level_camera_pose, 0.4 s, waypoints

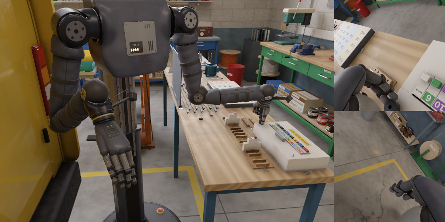R -123 423 547, 0 100 0, 56 0 -83, 96, tips 15 -12 123, 21 106 124, 4 106 125, -13 107 122, -28 104 102. L 497 577 1146, -1 100 0, -31 0 -95, 16, tips 16 -31 124, 23 -61 125, 6 -63 125, -10 -40 61, -21 -39 55. Base. Camera 664, 0 41 91, 100 0 0
R469606387500600500556500417096t500500500i500500500m500500500r500500500l500500500 L624644537499600500469500405016t500500500i500500500m500500500r500500500l500500500 B500500500

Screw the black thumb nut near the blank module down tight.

L624644537500600500408500461001t500477492i499510497m500512495r500500497l500499497
